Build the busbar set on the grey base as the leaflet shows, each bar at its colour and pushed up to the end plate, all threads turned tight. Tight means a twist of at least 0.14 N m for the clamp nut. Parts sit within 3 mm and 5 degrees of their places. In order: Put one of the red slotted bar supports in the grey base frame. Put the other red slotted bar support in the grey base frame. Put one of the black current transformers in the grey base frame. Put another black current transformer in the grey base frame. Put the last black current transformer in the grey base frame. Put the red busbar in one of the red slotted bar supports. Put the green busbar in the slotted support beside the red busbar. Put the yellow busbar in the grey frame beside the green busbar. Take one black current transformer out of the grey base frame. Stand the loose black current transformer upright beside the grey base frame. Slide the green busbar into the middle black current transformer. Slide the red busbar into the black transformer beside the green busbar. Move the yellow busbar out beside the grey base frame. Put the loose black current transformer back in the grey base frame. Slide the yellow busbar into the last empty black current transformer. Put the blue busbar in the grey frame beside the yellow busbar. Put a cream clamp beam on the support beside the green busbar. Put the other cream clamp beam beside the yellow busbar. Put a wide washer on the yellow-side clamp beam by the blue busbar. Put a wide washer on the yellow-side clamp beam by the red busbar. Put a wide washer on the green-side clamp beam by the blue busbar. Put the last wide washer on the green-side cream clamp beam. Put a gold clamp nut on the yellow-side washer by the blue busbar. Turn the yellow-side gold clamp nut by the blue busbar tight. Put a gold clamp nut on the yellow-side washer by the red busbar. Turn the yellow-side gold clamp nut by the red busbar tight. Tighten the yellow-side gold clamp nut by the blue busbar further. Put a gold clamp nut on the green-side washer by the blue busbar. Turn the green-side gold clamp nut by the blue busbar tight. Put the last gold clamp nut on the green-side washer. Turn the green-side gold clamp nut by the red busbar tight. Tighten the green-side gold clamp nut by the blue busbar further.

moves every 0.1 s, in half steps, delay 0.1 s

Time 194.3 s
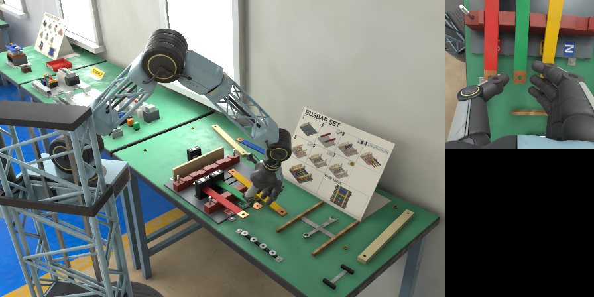C530 R524749587478594527576500564042t500466676i530531678m500532678r470531678e459603555

R500536498
R498532498
R498518498
R500506500
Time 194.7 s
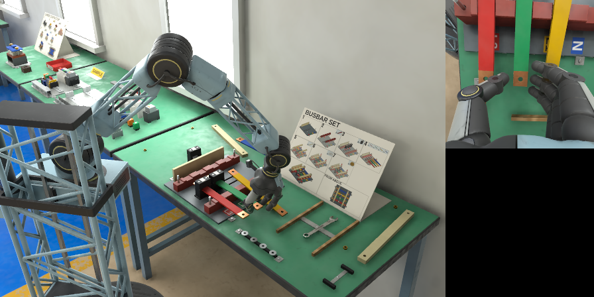C530 R524756587478594526576500565042t500466676i530531678m500532678r470531678e462606555

hold
Rt500504500i500496500m500496500r500496500
Rt500507500i500495500m500493500r500495500
Rt500505500i500495500m500495500r500494500
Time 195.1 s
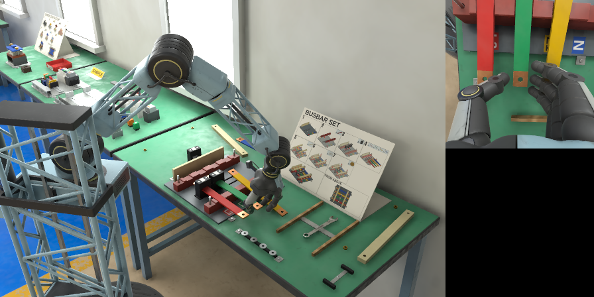C530 R524757587478594526576500565039t500468676i530529678m500530678r470529678e462607555

Rt500505500i500495500m500495500r500494500
Rt500505500i500495500m500495500r500495500
Rt500504499i500498499m500498499r500498499
Rt500511496i500495498m500494498r500495498
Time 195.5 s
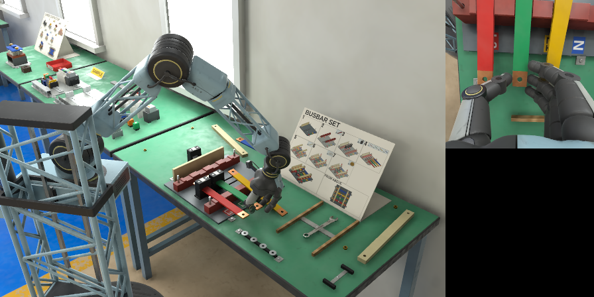C530 R524756587478594526576500565027t500473676i530524678m500524678r470523678e462607555

Rt500518493i500491497m500490497r500492497
Rt500519493m500489497r500492498
Ri500490497m500487496r500494498
Rt500515494m500485495
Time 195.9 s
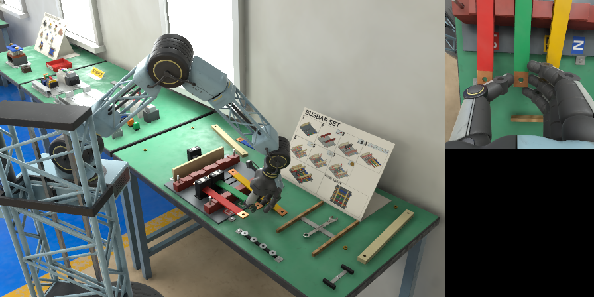C530 R524756587479594526577500564024t500478675i530523677m500526678r470515676e462607555

Rt500512496i500491498m500486496r500499500
Rt500511497i500493499r500501501
R496500502502500504500t500509497i500495499m500487496r500502501
R493502507509500509500t500509497m500488497r500502501
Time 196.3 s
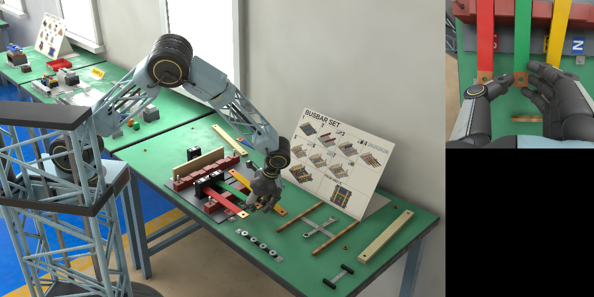C530 R524756587478594527577500564024t500477675i530521677m500525678r470514675e462607554

R490504513516498512500t500507498i500497500m500492498r500503501
R488504518518498516500t500506498i500498500
R486504518518498518500t500505498i500500501m500492498r500503501e522532485
R490504513516498514500t500504499i500502501m500493498e520526497
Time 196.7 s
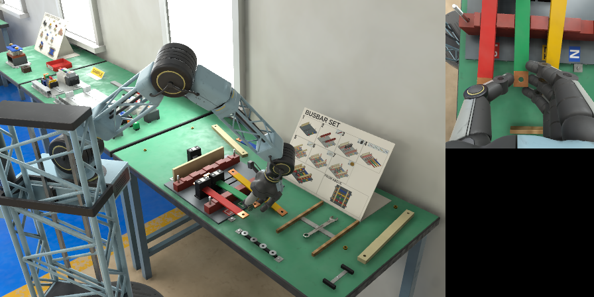C530 R522757591468587538576500565025t500477675i530520677m500526679r470517677e466613549

R493504511511500509500t500503499i500501500e512516500
Rt500502499r500502500
R498500502m500494498
Rt500503499m500492498r500501500
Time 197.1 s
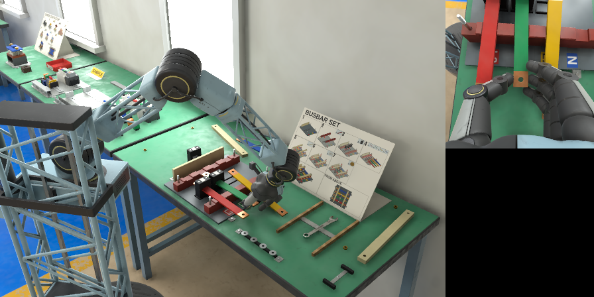C530 R521757592465583543576499565026t500476675i530520677m500525678r470519677e467615549

Rt500506498i500498499m500492498r500499500
Rt500509497i500497499m500490497r500497499
hold
Rt500509497
Ri500498499m500489497r500499500
R496500502
R494502503
R491502507500502500500
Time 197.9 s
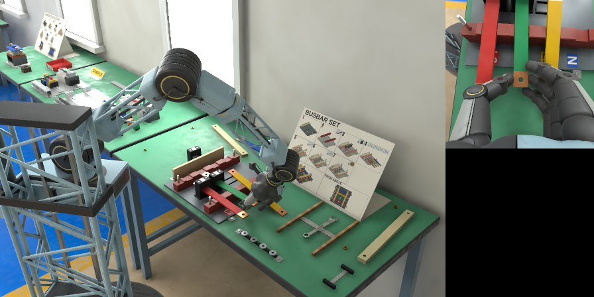C530 R521757592465583543576499565025t500477675i530519677m500525678r470517676e467615549

R489502509t500508498
R488500514
R488500514
R491502511
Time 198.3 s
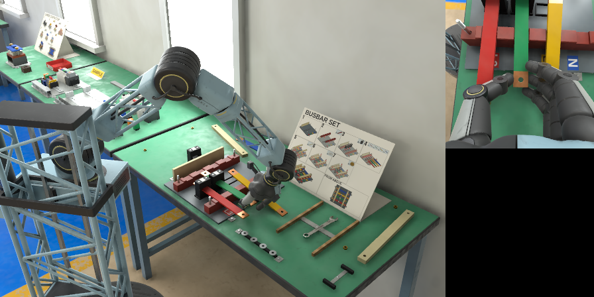C530 R519757594465583543577499564025t500477675i530519677m500525678r470517676e467614549

Rt500506498i500498500m500490497r500501500
hold
Ri500499500
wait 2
R488502514
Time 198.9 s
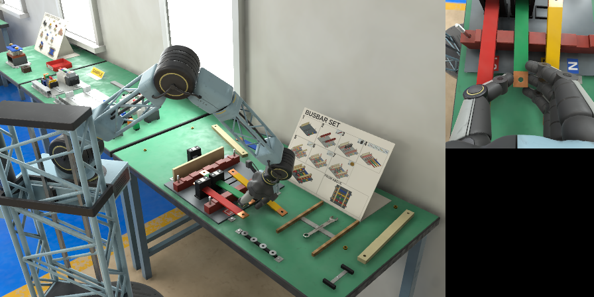C530 R518757595465583543577499564025t500477675i530519677m500525678r470517676e466613550

R477502525
R472502530
R472502530
R472502530
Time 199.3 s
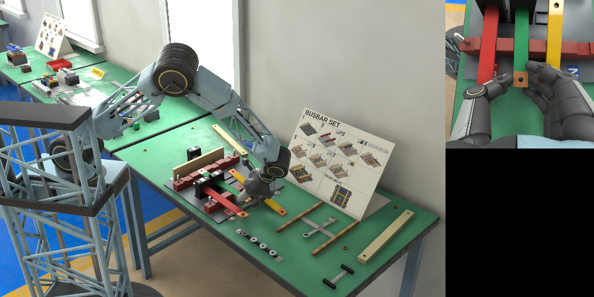C530 R514757600465583543577499564025t500477675i530519677m500525678r470517676e465611552

R474502530
R479502523
R486502518
R488502514500500500500
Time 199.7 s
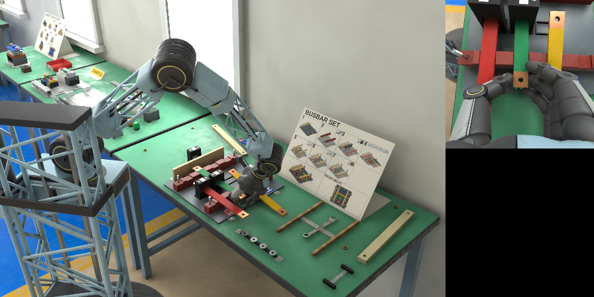C530 R510757604465583543577499564025t500477675i530519677m500525678r470517676e464609553

R489502511
hold
hold
hold
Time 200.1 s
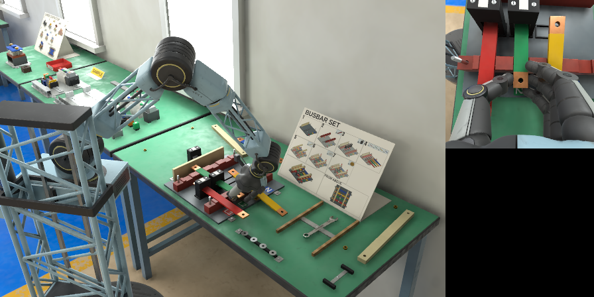C530 R508757606466584543577499564025t500477675i530519677m500525678r470517676e464609554

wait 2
Rt500503499m500495499
Rt500501500i500500501m500499500
Rt500499500i500501500m500501500r500501500
hold
Rt500499500i500502500m500501500r500502500
Rt500499500i500503500m500501500r500502500
Rt500497500i500505501m500503500r500503500
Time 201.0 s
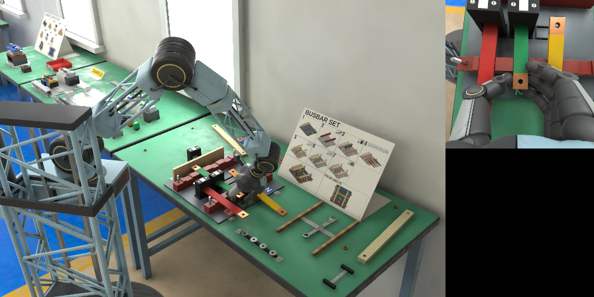C530 R508757607465583543577499564029t500475676i530519676m500527678r470519676e464609554

Ri500506501r500503500
Rt500497500i500507501m500501500
Rm500499499
R505492495i500507502m500498500
R512478486t500500499i500507502
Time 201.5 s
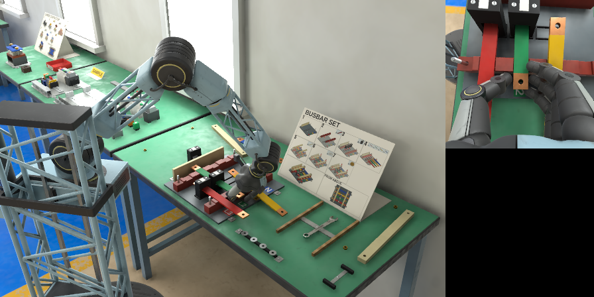C530 R508757607465583543577499564034t500472676i530521676m500529678r470522676e464609554

R514470470498500498500t500497500i500507501m500502500r500505501
R510472452496500497500t500496500m500504500r500508501
R506476435493500495500t500496501r500508501e476474501
R504478419491500493500r500505501e473470510
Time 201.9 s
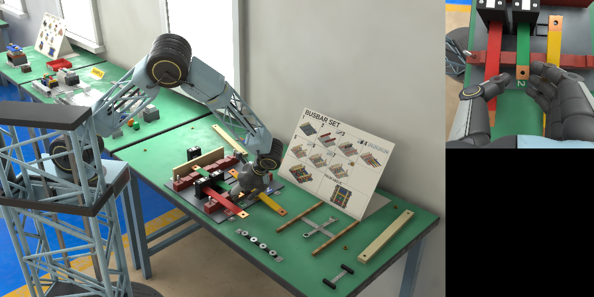C530 R510752599467585541577499564038t500469675i530530678m500530678r470527677e459604553

R503478413489498493500t500498500r500503501e472472506
R501482415489498493500e477476511
R501492431491498495500t500499500i500501500e488484516
R501504458e499496508
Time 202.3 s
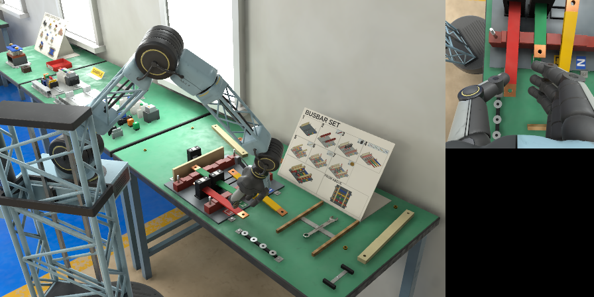C530 R511748582471589536577499564041t500467676i530531678m500531678r470531678e455600554

R501510478
R501508492498500500500
hold
hold
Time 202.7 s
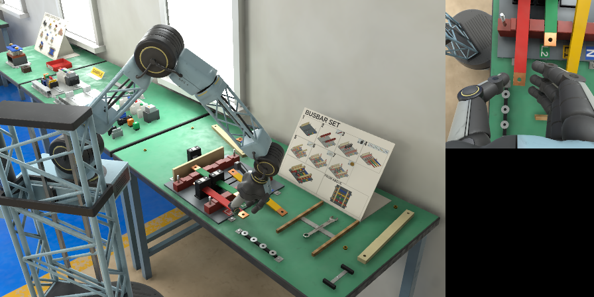C530 R511749576471590534576500565041t500467676i530532678m500531678r470531678e455599555

hold
hold
hold
hold
R499514494500502498500
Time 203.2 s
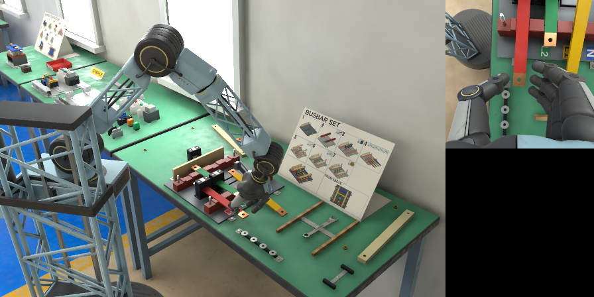C530 R511749576471590533576500565041t500467676i530532678m500531678r470531678e455599555

R501530490500504498500
R501536492
R502530498
R500518502
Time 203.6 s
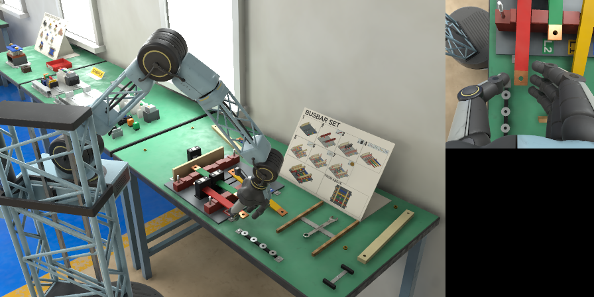C530 R511755574473590534577500563041t500467676i530532678m500531678r470531678e457602554

hold
hold
Rt500502500i500499500m500498500r500498500
Rt500505500i500496500m500495500r500495500
Ri500492500m500495500r500495500
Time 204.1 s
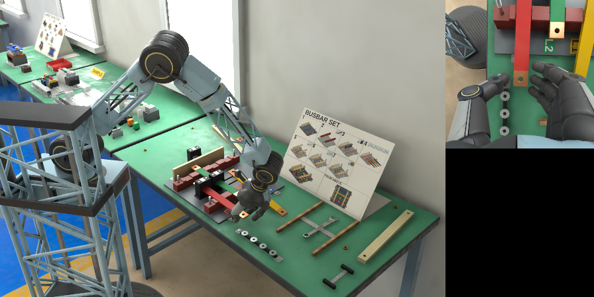C530 R511756575473590534577500563040t500467676i530531678m500531678r470530678e458603554

Rt500505500i500496500m500495500r500495500
Rt500505500i500496500m500495500r500495500
Rt500505500i500496500m500495500r500495500
Rt500502499i500499500m500499499r500499499
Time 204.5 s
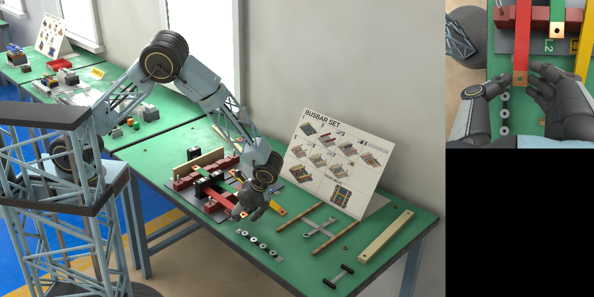C530 R511756575473590534577500563028t500473676i530525678m500525678r470524678e458603554

Rt500508497i500497499m500495498r500497498
Rt500515494i500494498m500491497r500494498
Rt500519492i500491497m500489496r500492497
Rm500487496r500493498
